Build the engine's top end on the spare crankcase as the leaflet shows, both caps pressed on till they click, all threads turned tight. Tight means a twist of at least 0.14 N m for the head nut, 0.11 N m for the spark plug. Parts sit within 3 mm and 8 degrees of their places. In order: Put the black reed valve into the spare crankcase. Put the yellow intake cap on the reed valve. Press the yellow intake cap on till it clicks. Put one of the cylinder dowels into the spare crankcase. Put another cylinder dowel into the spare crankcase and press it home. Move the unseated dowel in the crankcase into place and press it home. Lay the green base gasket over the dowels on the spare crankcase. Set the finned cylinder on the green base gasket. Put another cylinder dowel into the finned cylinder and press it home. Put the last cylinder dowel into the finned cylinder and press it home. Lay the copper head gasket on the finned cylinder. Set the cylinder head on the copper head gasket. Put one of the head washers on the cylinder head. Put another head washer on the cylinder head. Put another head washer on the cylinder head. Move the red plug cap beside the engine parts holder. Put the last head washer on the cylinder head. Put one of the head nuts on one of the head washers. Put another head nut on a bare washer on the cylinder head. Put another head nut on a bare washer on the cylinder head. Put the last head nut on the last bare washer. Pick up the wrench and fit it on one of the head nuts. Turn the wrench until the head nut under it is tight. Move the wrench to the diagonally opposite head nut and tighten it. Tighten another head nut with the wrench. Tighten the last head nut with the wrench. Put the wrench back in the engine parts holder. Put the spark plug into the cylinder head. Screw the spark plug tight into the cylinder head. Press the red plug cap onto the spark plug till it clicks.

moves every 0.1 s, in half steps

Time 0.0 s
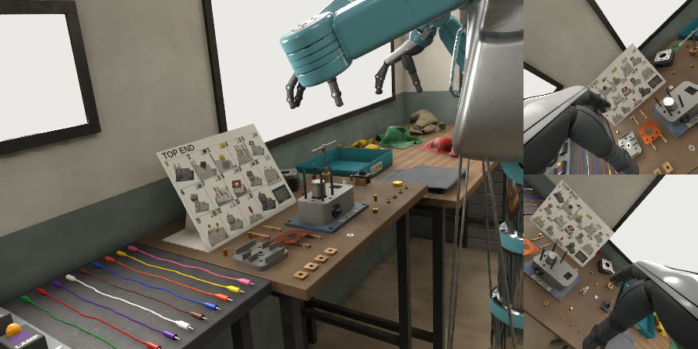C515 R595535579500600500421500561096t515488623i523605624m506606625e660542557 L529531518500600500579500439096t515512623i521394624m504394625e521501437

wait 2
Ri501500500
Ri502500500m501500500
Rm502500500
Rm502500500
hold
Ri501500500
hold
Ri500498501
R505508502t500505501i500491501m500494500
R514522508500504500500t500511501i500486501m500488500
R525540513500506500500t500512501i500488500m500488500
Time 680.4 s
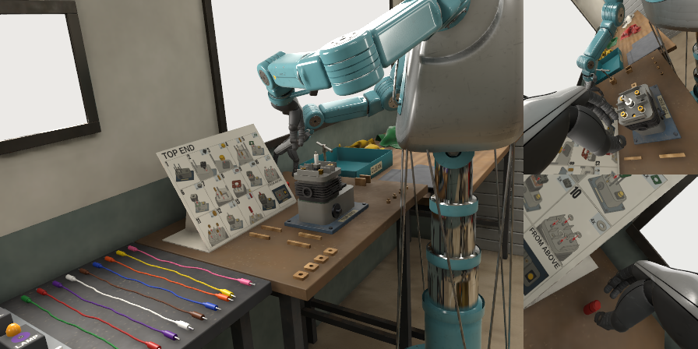C515 R512604635501600500408501539036t515521624i524572625m506572625e605545636 L516559541500600500478500402029t516475624i524431625m506432625e539507453

L473488462500464500500
L473488462500464500500
L473490462500464500500
L476490465500468500500
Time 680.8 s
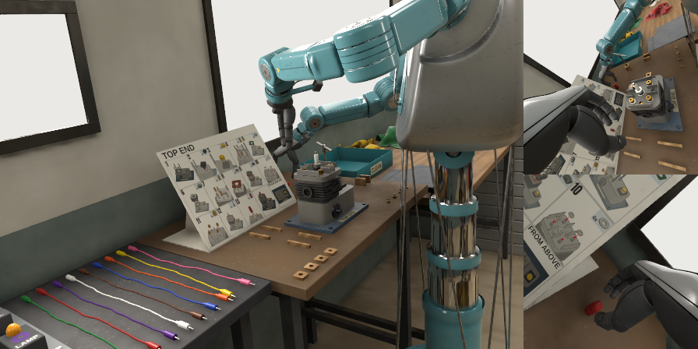C515 R511606635500600500408500539036t515521624i524572625m506572625e605545636 L510556532500600500508500400029t516475624i524431625m506432625e544502446

L482492472500474500500
L489496484500484500500
hold
hold
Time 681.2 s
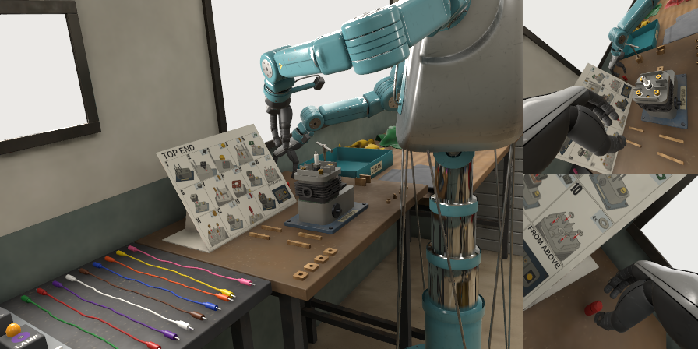C515 R511606635500600500408500539036t515521624i524572625m506572625e605545636 L507555528500600500521500402029t516475624i524431625m506432625e546499443

hold
R497512501
R496522500
R496526498
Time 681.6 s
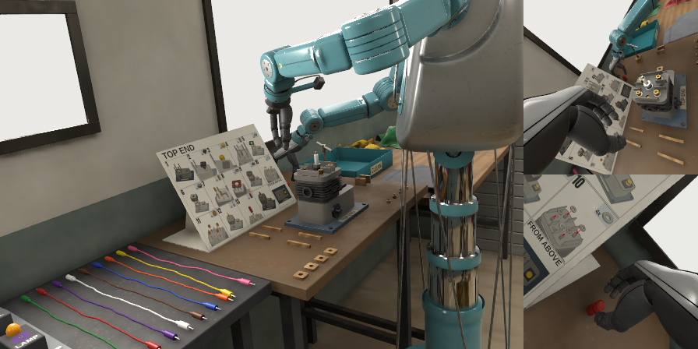C515 R510609635500600500408500539036t515521624i524572625m506572625e604545635 L507555528500600500520500402029t516475624i524431625m506432625e546499443

R500524500
R502524501
R500520500
R498512499
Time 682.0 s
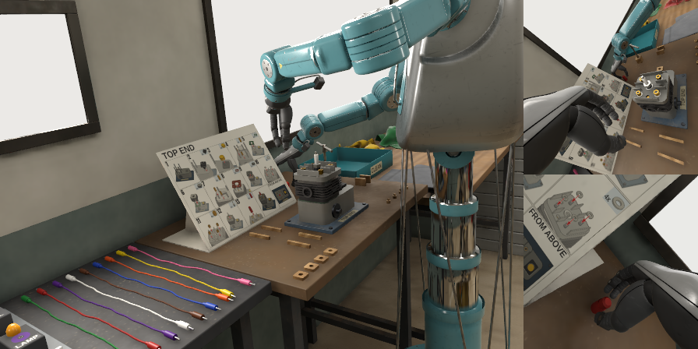C515 R510613635500600500408500539036t515521624i524572625m506572625e603545633 L507555528500600500520500402029t516475624i524431625m506432625e546499443

hold
hold
Rt500503500i500498500m500497500
Rt500505500i500495500m500495500
Rm500495500
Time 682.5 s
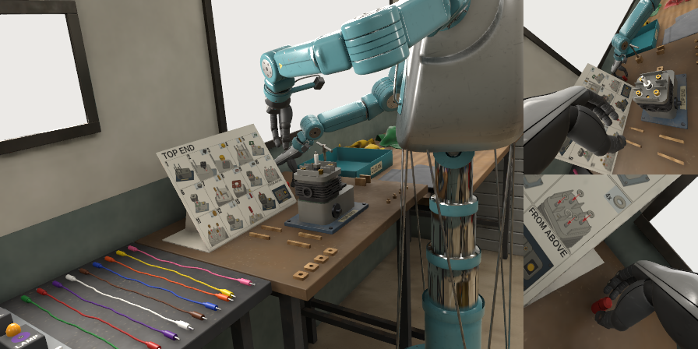C515 R510613635500600500408500539032t515523624i524570625m506570625e603545633 L507555528500600500520500402029t516475624i524431625m506432625e546499443

Rt500504500i500495500m500495500
Rt500503500i500495500m500495500
Rt500503500i500495500m500495500
Rt500503500i500495500m500495500
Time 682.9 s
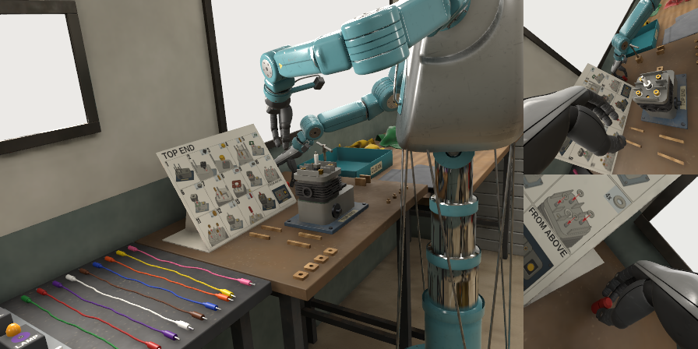C515 R510613635500600500408500539020t515528624i524563625m506563626e603545633 L507555528500600500520500402029t516475624i524431625m506432625e546499443

Rt500504500i500495500m500495500
Rt500504500i500495500m500494500
Rt500504500i500495500m500494500
Rt499500500i500499500m500499500
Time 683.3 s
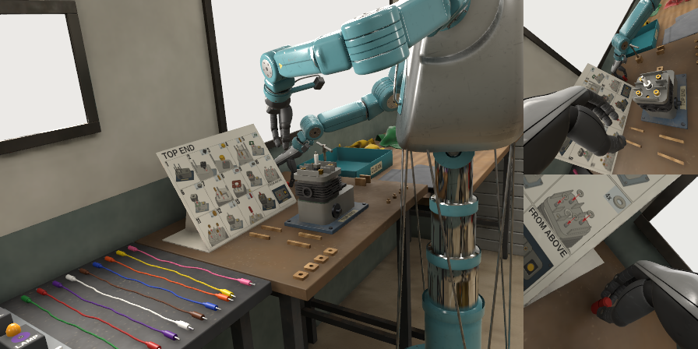C515 R510613635500600500408500539013t515530625i524559626m507558626e603545633 L507555528500600500520500402029t516475624i524431625m506432625e546499443

Rt500507498i499498499m500498498
Rt501514496i499495498m499495497
Rt502518494i499493497m499492496
Rt502516495i499492497
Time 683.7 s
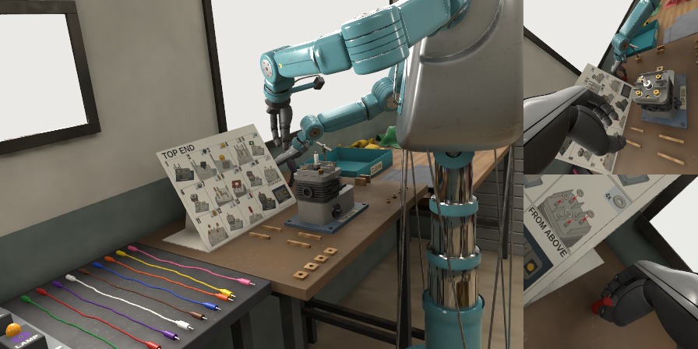C515 R510613635500600500408500539011t515533624i524559625m506558625e603545633 L507555528500600500520500402029t516475624i524431625m506432625e546499443

Rt502516495i498491497m500491496
hold
Rt501513496i498492497m500492496
Rt501511497i499494498m500493497
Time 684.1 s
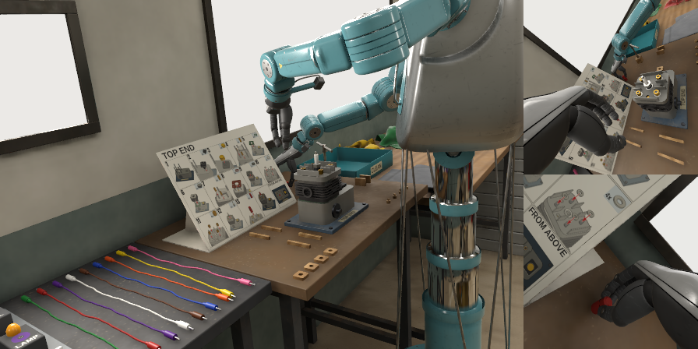C515 R510613635500600500408500540011t515532624i524559625m507558625e603545633 L507555528500600500520500402029t516475624i524431625m506432625e546499443

hold
R500490500
R500472500m499493497
R500446500
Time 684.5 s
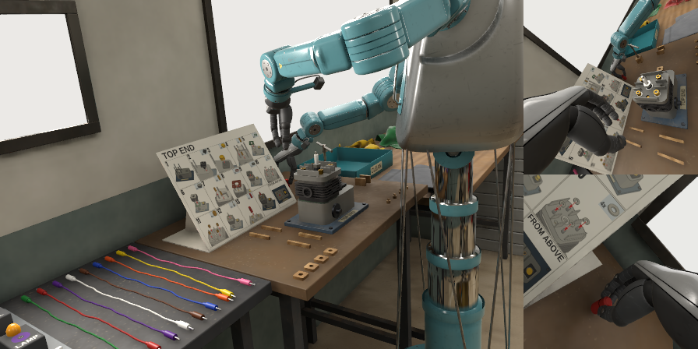C515 R510610635500600500408500540011t515532624i524559625m507558626e603545634 L507555528500600500520500402029t516475624i524431625m506432625e546499443

R502422496
R505412483500496500500e510494526
R511416461501490498500t501514496i499493498m500492497e508496521
R517426437501486498500t502515495i498492497m500492496e508500508
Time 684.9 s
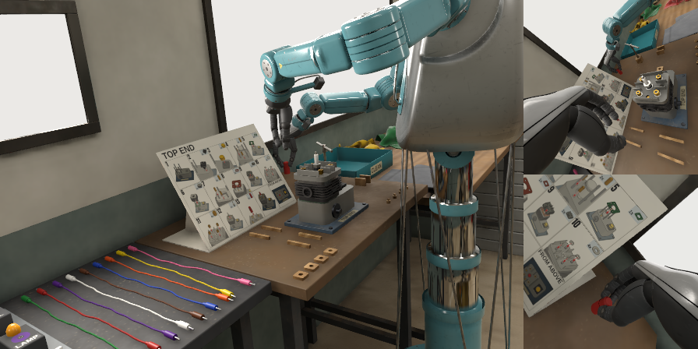C515 R512592630500600500406500535011t515532624i524558625m507558626e606544639 L507555528500600500520500402029t516475624i524431625m506432625e546499443

R524438416500484500500t502516495i498491497m499491496
R526446407500482500500
R527450405498480499500
R525450404498480499500
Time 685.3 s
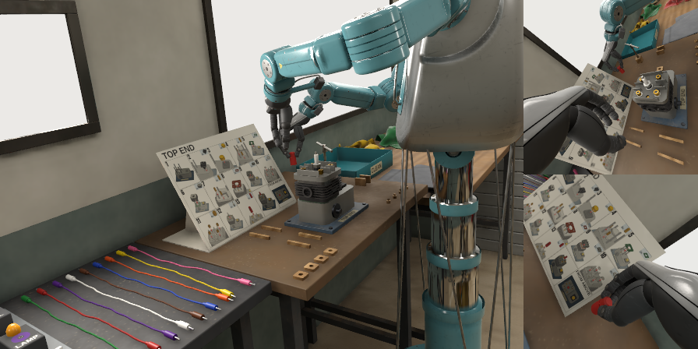C515 R517580610500600500403500523011t516532624i524558625m506558626e607546636 L507555528500600500520500402029t516475624i524431625m506432625e546499443

R525452404500480500500
R527450405500480500500t501513496i499493497m500493496
R527450405501480498500t501511497i499494498m500494497
R525450404499480497500
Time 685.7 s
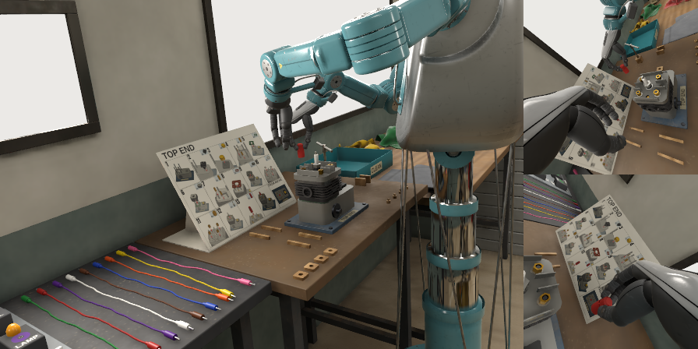C515 R523570590500600500400500508011t516532624i524558625m506558626e604546630 L507555528500600500520500402029t516475624i524431625m506432625e546499443

R525450404498480499500e472492466
R526450407500480500500
R525452408500482500500
R523458418500484500500e464480473
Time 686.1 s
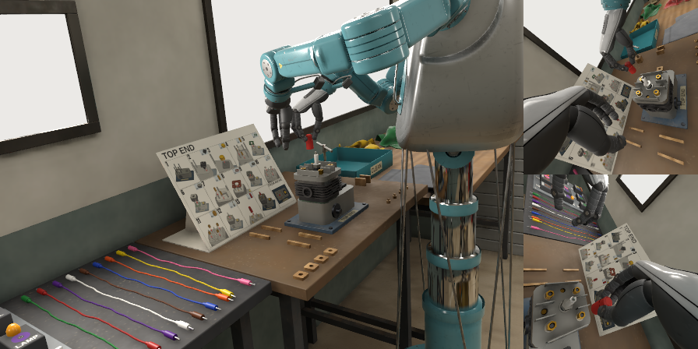C515 R528560571500600500400500495011t516532624i524558625m506558626e598545621 L507555528500600500520500402029t516475624i524431625m506432625e546499443

R518468436498486499500e462474492
R512486457498490499500t501512497m500493497e472478503
R507506475498494499500t501513496i498493498e487488505
R503516488e498496505
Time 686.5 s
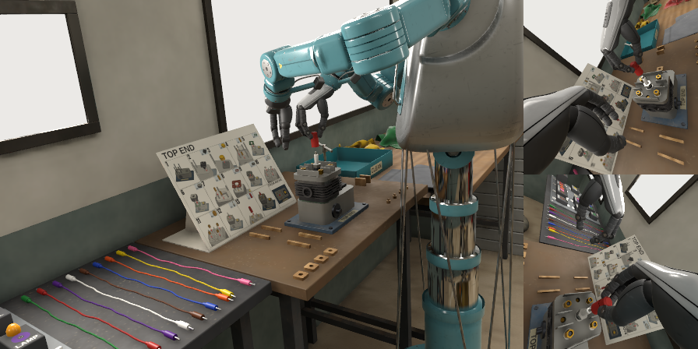C515 R530558563500600500401500488011t515532624i524558625m506558626e592540621 L507555528500600500520500402029t516475624i524431625m506432625e546499443

hold
hold
hold
R503506499500500504500
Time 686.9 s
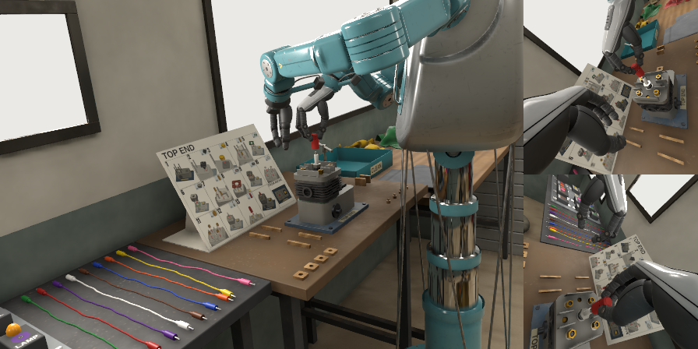C515 R530559562500600499401500488011t515532624i523559626m506558626e592540621 L507555528500600500520500402029t516475624i524431625m506432625e546499443

R504510500500500511500
R503508499
hold
hold
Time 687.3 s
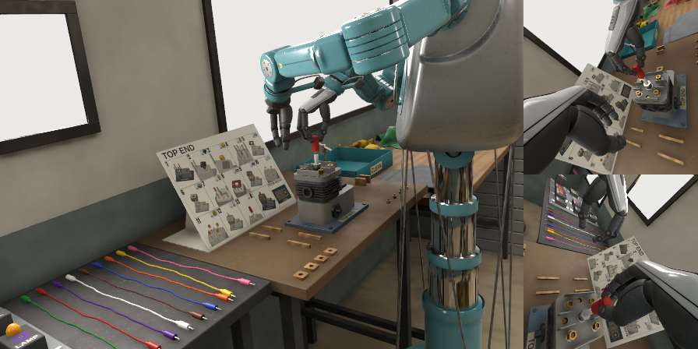C515 R531560562495600499401495488011t515532624i523559626m506558626e594542622 L507555528500600500520500402029t516475624i524431625m506432625e546499443

hold
R500506500
R502510501
R501512503
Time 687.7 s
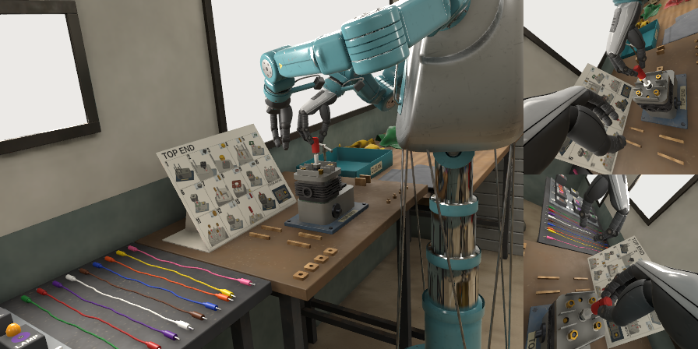C515 R531562562495600499401495488011t515532624i523559626m506558626e595542622 L507555528500600500520500402029t516475624i524431625m506432625e546499443

R500512500
R498512499
R498510499
R500506500
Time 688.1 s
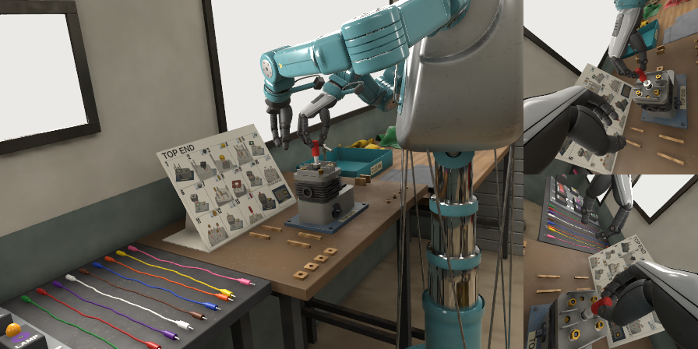C515 R531564562495600499401495488011t515532624i523559626m506558626e596543622 L507555528500600500520500402029t516475624i524431625m506432625e546499443

hold
hold
hold
R500510500t501518494i499490496m499490495
R500520500t501519494i498489496m499489495
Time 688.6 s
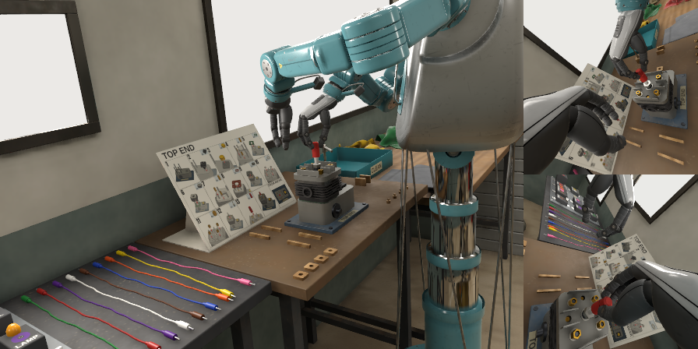C515 R531565562495600499401495488010t515532624i524558625m506558626e596543622 L507555528500600500520500402029t516475624i524431625m506432625e546499443

R500522500
R500516500t502517494i498491496m500490495
R499514502
R499518502t502520493i498490496m500490495
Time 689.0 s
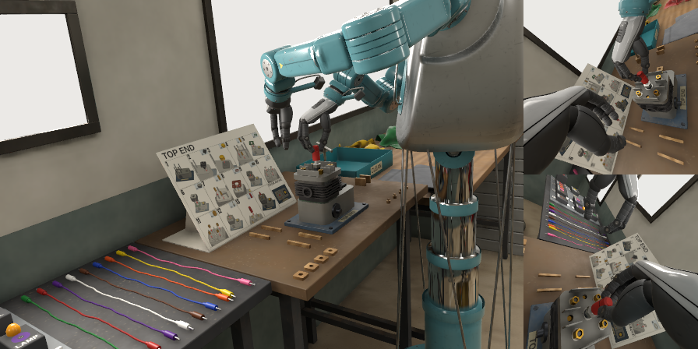C515 R531567562494600499401494488010t515532624i524558625m506557625e597544622 L508555528500600500520500402029t516475624i524431625m506432625e546499443

R502518501t502522492i498489496m500489494
Rt503525491i498488496m499488494
hold
Rt503524491m499487494
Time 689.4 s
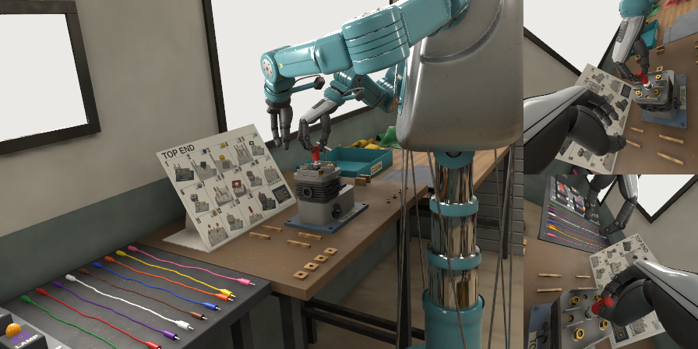C515 R531568562494600499401494488009t514533624i524557625m505558625e598544622 L508555528500600500520500402029t516475624i524431625m506432625e546499443

hold
R501518503
R499522502
hold
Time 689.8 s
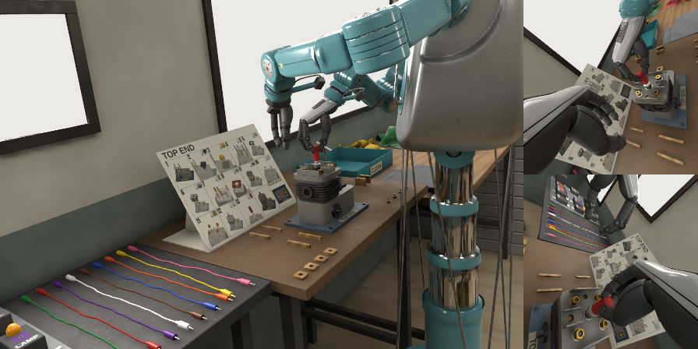C515 R531568562494600499401494488009t515533624i524557625m505558625e598544622 L508555528500600500520500402029t516475624i524431625m506432625e546499443

R501522503
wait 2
R499516502t505537482i496482492m499481490
R499512502t505535484i496483493m500482491
R500510500t501512496i498494498m499494497
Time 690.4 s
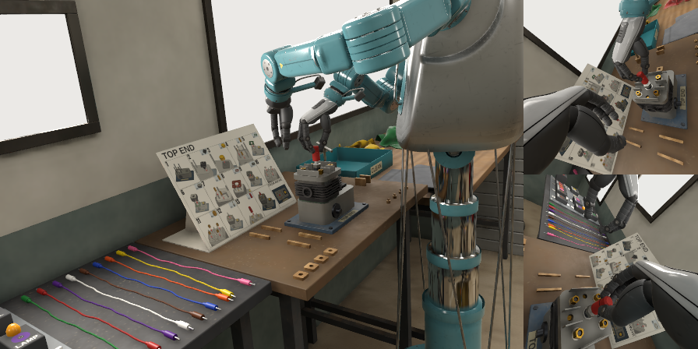C515 R531568562494600499401494488009t515533624i525556625m505558625e598544622 L508555528500600500520500402029t516475624i524431625m506432625e546499443

Rt500499500i499501500m500501500
Rt500498500i500501500m503505501
Rt500497500i500501499m501504500
Rt500498500i500502500m501503500 L498500499
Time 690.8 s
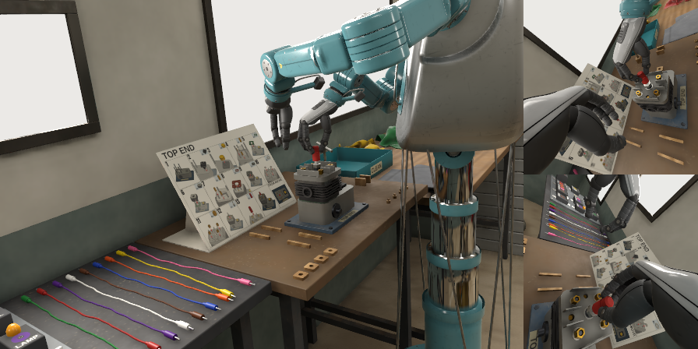C515 R531568562495600499401495488013t514531624i524559625m505559625e598544622 L507555528500600500520500402029t516475624i524431625m506432625e546499443

Rt500495500i500508500m501508500
Rt501491500i500513500m501513500
Ri499511500m501510500
Rt501497500i499505500m501504500
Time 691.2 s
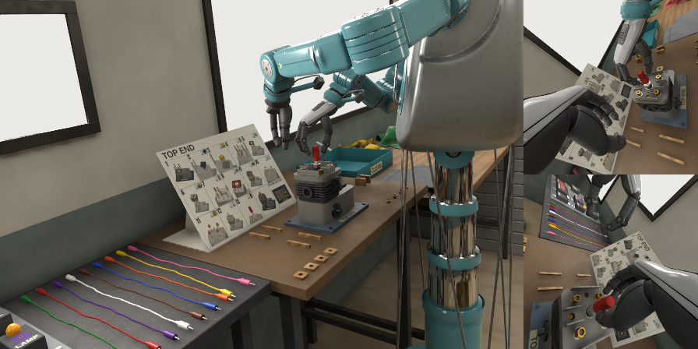C515 R531569562495600499401495488033t515522624i524570625m506571625e598544622 L507555528500600500520500402029t516475624i524431625m506432625e546499443

hold
Ri500499500
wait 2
R500486500
R500468500
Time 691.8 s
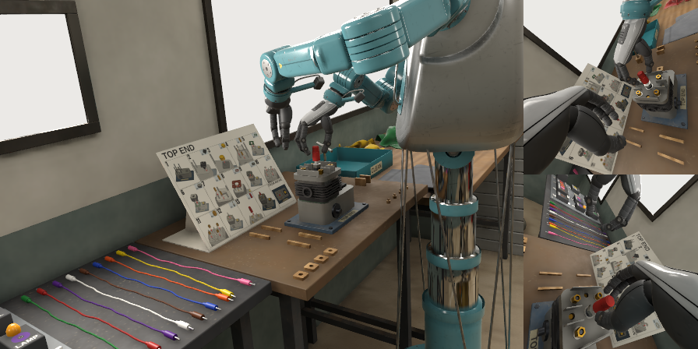C515 R531568562495600499401495488033t515523624i524571625m507570625e598544622 L507555528500600500520500402029t516475624i524431625m506432625e546499443

R502458501
R505458504t500496500i500504500m500504500
R517464516t500491500i500510500m500510500
R530468526t500487500i500513500m500513500e503496528
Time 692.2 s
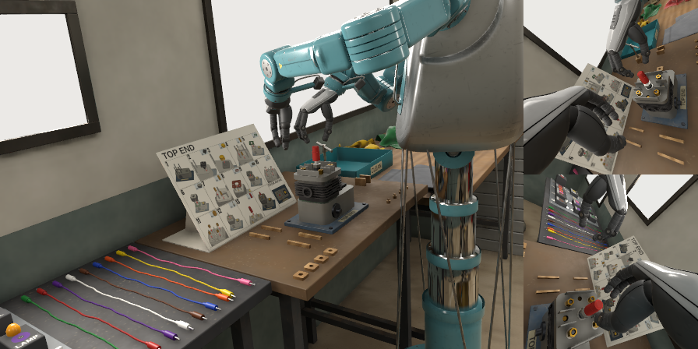C515 R532560563495600499401495488040t515519624i524575625m507575625e596543623 L507555528500600500520500402029t516475624i524431625m506432625e546499443

R544468539
R551464547
R551464547e516496544
R545468542e503482554
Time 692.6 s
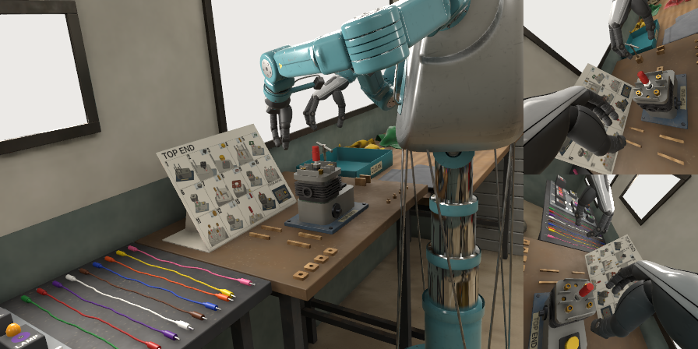C515 R542552572495600499401495488059t515509624i524584625m507584625e599542632 L507555528500600500520500402029t516475624i524431625m506432625e546499443

R534476532e493472551
R523484521e490474542
R513492510e492484523
hold
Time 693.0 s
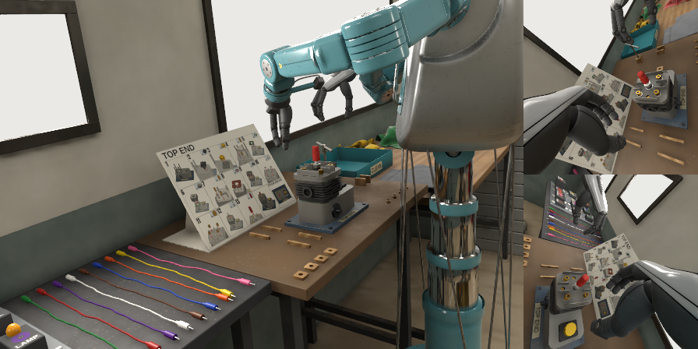C515 R548549577495600499401495488060t515509624i524584625m507584625e598538640 L507555528500600500520500402029t516475624i524431625m506432625e546499443

R500500500
hold
hold
hold
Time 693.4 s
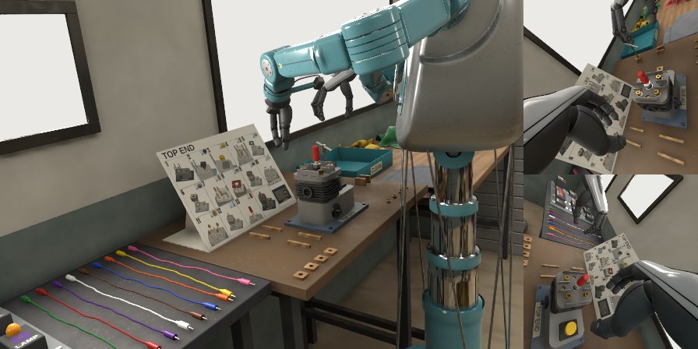C515 R548549577495600499401495488060t515509624i524584625m507584625e597538640 L507555528500600500520500402029t516475624i524431625m506432625e546499443

hold
hold
hold
hold
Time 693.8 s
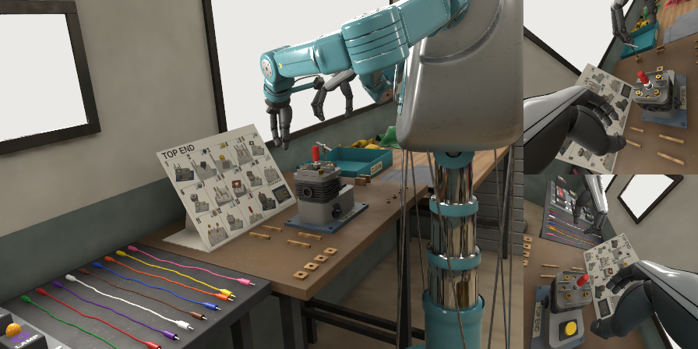C515 R548549577495600499401495488060t515509624i524584625m507584625e597538640 L507555528500600500520500402029t516475624i524431625m506432625e546499443

done
